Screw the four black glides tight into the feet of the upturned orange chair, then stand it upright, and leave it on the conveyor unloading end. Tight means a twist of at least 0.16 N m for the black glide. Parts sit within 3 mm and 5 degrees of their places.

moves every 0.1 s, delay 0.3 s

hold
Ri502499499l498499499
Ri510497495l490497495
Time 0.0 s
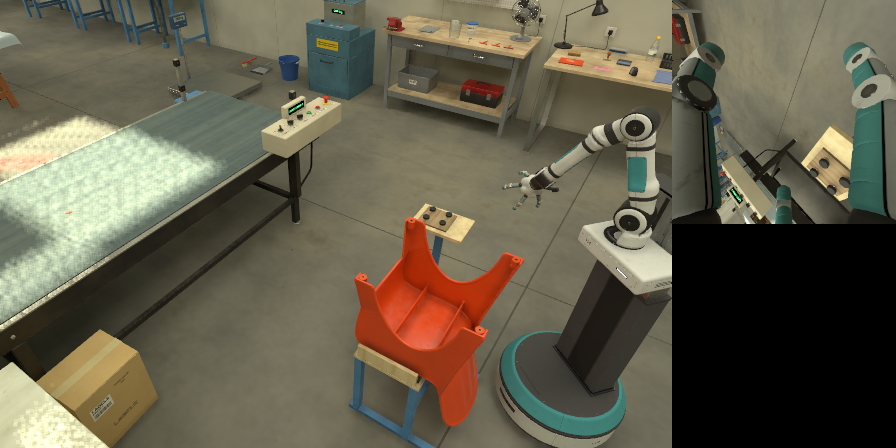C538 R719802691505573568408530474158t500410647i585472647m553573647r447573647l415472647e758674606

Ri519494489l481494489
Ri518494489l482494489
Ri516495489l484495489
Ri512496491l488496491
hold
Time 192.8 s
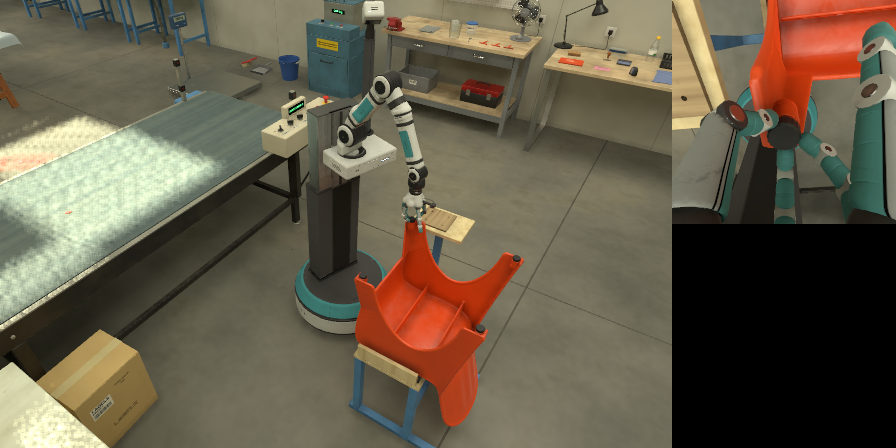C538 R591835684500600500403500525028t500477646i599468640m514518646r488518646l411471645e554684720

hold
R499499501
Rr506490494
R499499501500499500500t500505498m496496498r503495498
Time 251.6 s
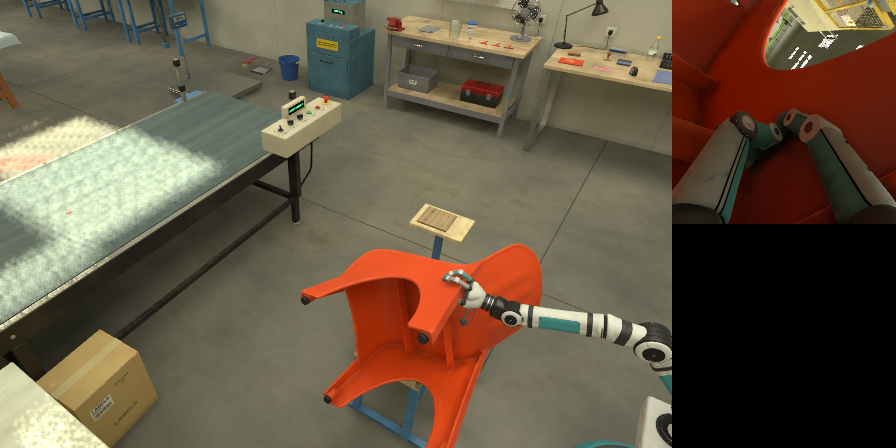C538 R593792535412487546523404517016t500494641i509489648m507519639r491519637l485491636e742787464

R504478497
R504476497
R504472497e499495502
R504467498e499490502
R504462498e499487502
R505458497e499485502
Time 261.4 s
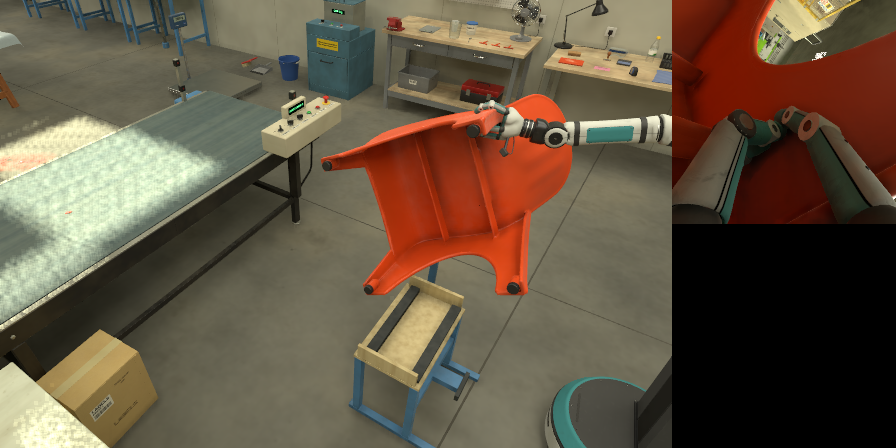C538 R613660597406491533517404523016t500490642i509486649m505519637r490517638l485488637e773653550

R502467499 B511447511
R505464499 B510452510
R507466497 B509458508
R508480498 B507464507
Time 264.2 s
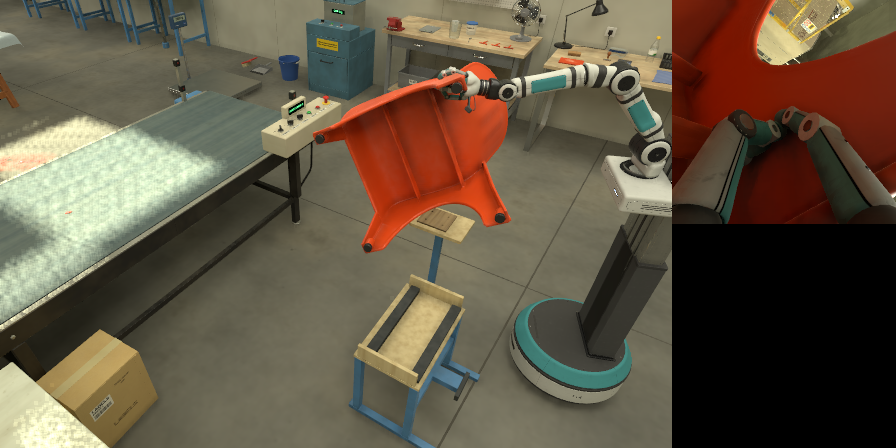C538 R593663671401491508511404527016t500490643i509486649m505519637r490517638l485487637e757654666

B529453518
R504467502504500504500 B526458516
R505465501 B523463514
B519468512
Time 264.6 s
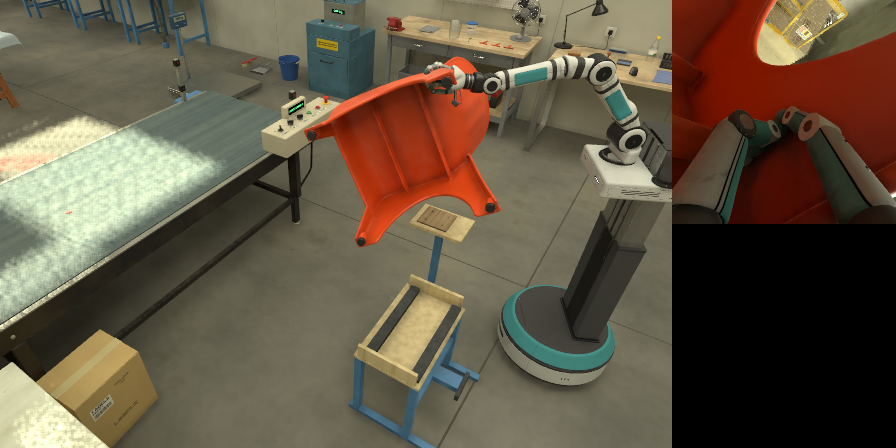C538 R583662682400490501510404527016t500490643i509486649m505519637r490517638l485488637e748654686

R508481501502500505500 B515474510
R506483501 B511481507
B508488504
B504494502
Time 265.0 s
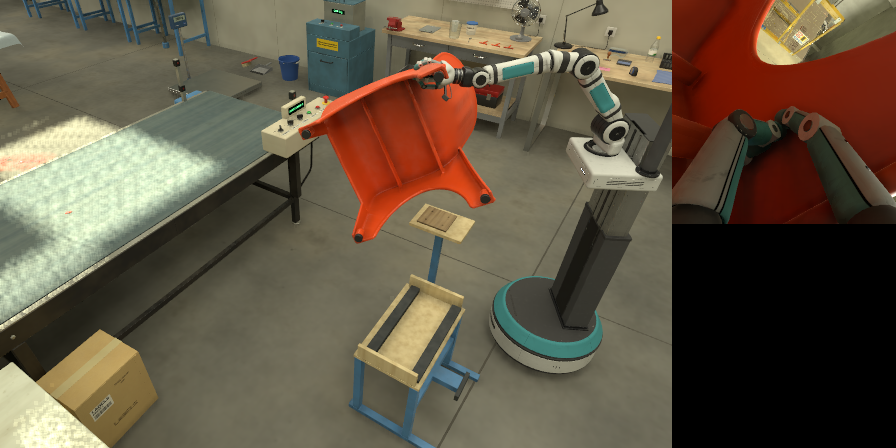C538 R576660689400491497508404527016t500490643i509486649m505519637r490517638l485488637e742653699

B503497501
B505495502
B510490503
B516485505
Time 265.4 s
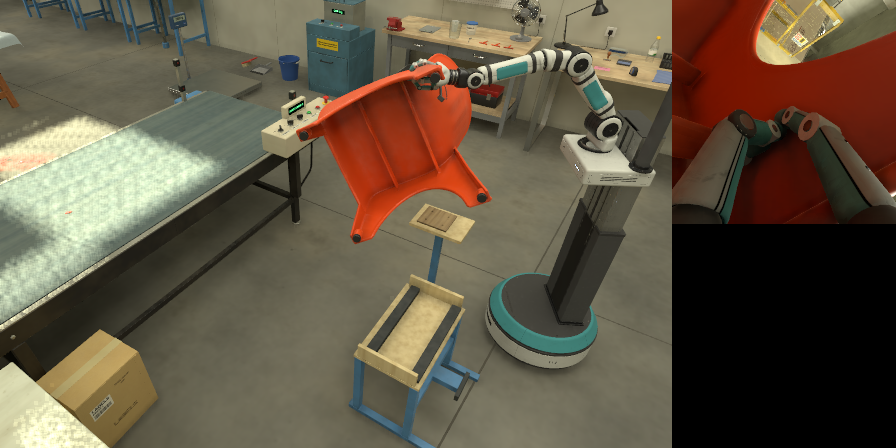C538 R573663691400491496507404528016t500490643i509486649m505519637r490517638l485488637e740654702

B521480506
B526475507
B530472508
B534469509
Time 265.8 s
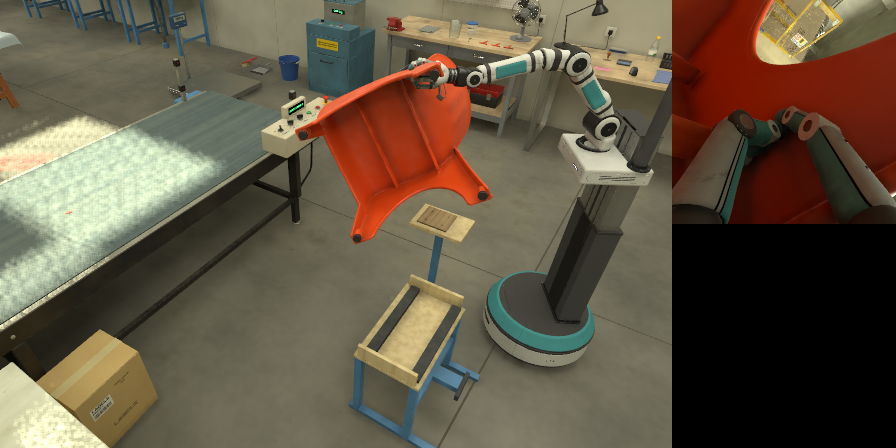C538 R571662692401491495507404528017t500490643i509486649m504519637r490517638l485487637e736654705

B537466511
B540462512
R504467501 B543460512
R504467502503500505500 B545458513
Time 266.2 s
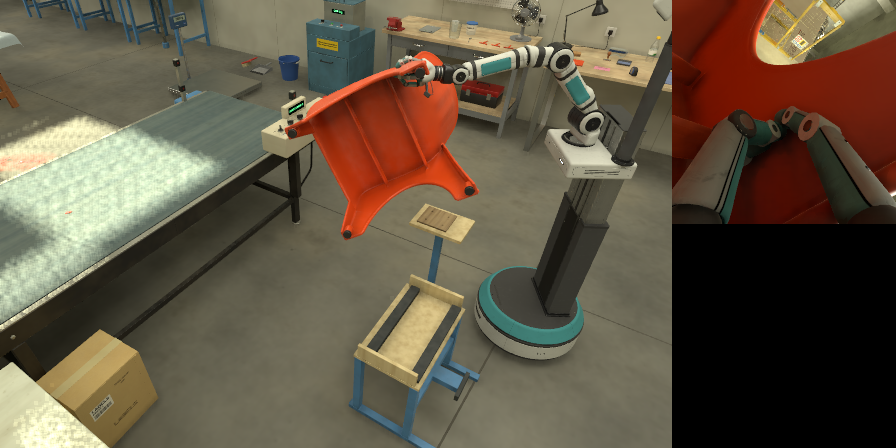C538 R557662701401491492506404528016t500490643i509486649m505519637r490517638l485488637e720654720

B547457513
R507482502502500505500 B548455514
B549455514
B550454514
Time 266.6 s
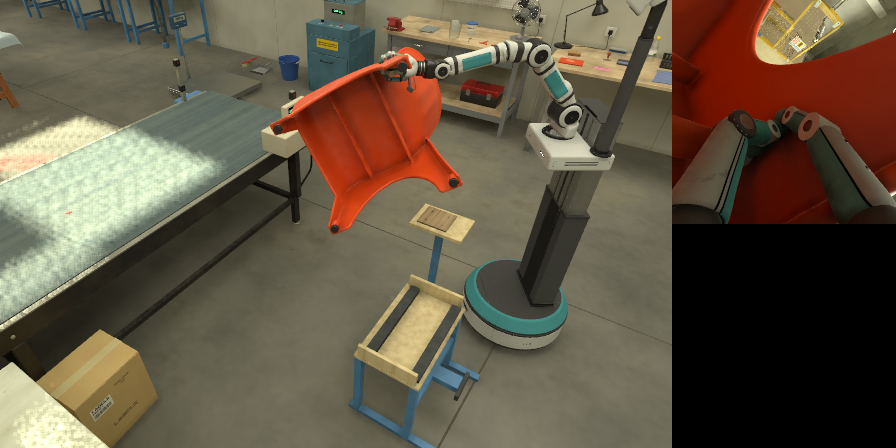C538 R540660710401491488505404528017t500490643i509486649m504519637r490517638l485487637e702654736

R503465502 B549455514
B548456514
R508474502 B546457513
B544458512
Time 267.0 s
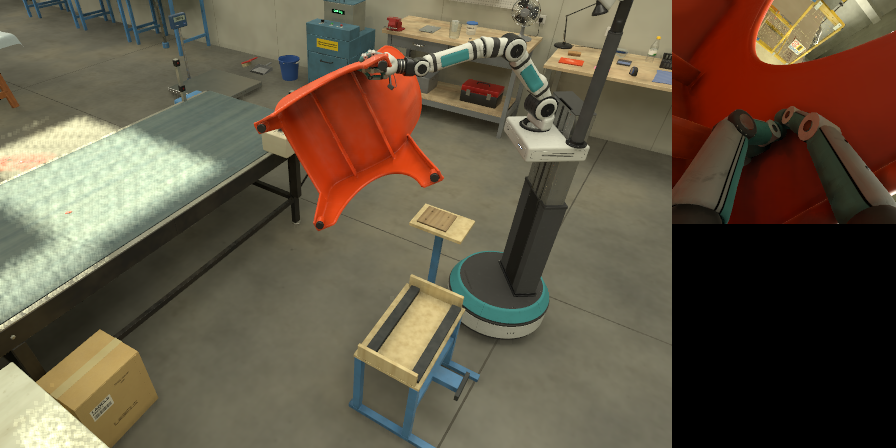C538 R520663720402492484504404528016t500490643i509486649m504519637r490517638l485487637e681654752

B542461512
R503468503 B540464511
R504465501503500505500 B536467510
B532470509
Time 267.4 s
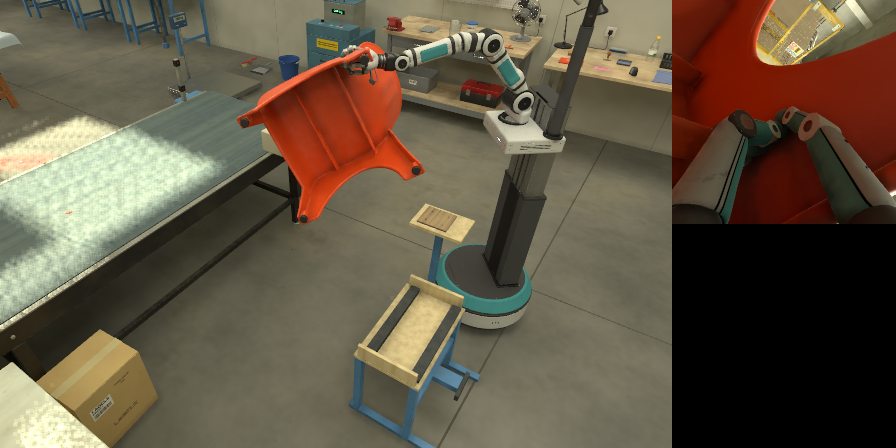C538 R502662729402490480504404529016t500491643i509486649m505519637r490517638l485488637e662654767

R509480503501500505500 B528473509
B523478507
B519482505
R504467501 B514487504
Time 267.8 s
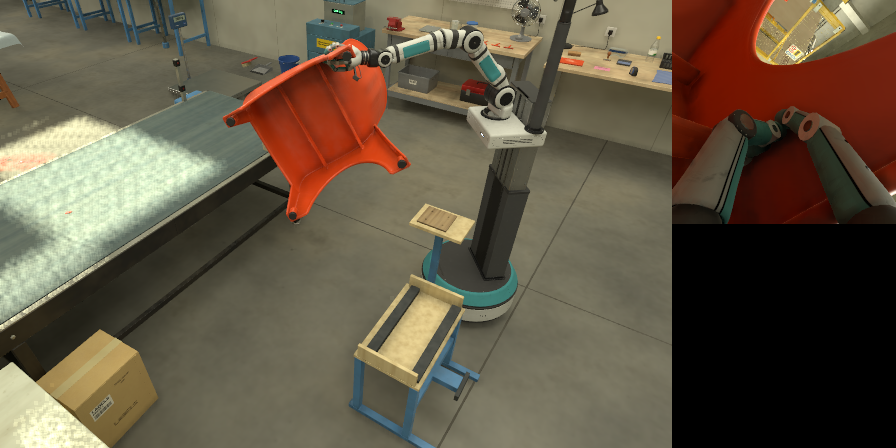C538 R487660735403490477503404528016t500491643i509486649m505519637r490517638l485488637e648653777

B509491503
B504496501
B503499500
R505484503 B505498499
